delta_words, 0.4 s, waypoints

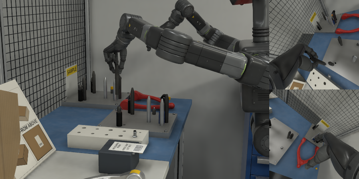R 127 246 1893, 0 100 0, -97 0 23, 96, tips 15 -12 123, 21 106 124, 4 106 125, -13 107 122, -28 104 102. L -68 294 1592, 0 100 0, 63 0 -77, 9, tips 14 -34 124, 24 -56 125, 5 -60 125, -10 -42 56, -22 -42 51. Base. Camera 562, 0 23 97, 100 0 0

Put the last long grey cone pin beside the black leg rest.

R down 1 near 1 tipaway 0t500500500 L right 30 down 80 away 30 cw 1 close 9t502485495i498508497m500506497r501500500l501501501 B500500500
